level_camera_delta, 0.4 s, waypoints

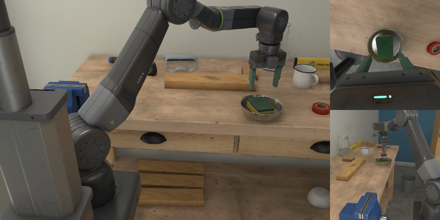R 334 510 1046, 0 100 0, 98 0 20, 78. Camera 631, -1 50 86, 100 2 0

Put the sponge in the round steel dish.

done
